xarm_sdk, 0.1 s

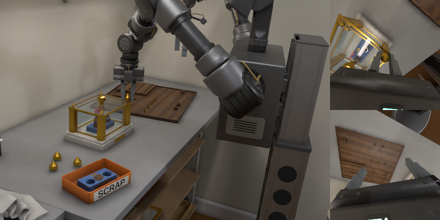R 366 -286 1082, 0 1 -100, -46 89 0, 110. L 490 14 941, 0 0 -100, -96 -28 0, 23. Base. Camera 40 1338 1423, 21 -91 -35, -96 -25 8
right.set_servo_cartesian([365.8, -285.9, 1082.1, 179.7, 0.2, -152.5])
right.set_gripper_position(850)
left.set_servo_cartesian([490.2, 14.2, 940.9, -180.0, 0.0, -73.5])
left.set_gripper_position(179)
base.move(0.0, 0.0, 0.0)

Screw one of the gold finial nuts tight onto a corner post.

right.set_servo_cartesian([365.9, -285.4, 1082.3, 179.8, 0.1, -152.5])
left.set_servo_cartesian([490.2, 15.2, 940.8, -180.0, 0.0, -78.0])
left.set_gripper_position(103)
